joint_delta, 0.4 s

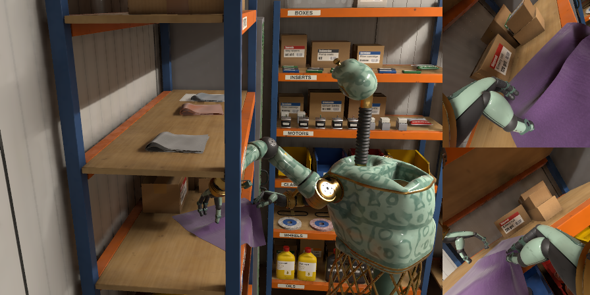R joints 58 -20 89 98 -19 54 -25, 251 304 1202, -14 98 -10, 98 15 11, 0, tips 13 32 105, 17 43 106, 5 42 107. L joints 135 22 -97 89 84 -92 -114, 257 501 1221, -1 7 -100, -100 1 1, 56, tips 12 -5 105, 18 -74 105, 3 -74 106. Torso joints 835. Camera -743 1250 1856, 74 -59 -31, -62 -78 -1

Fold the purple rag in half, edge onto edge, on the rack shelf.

R500503501504500500500500t502525488i499483492m499489494 L514593502353508521545513t500507500i500494500m500494500
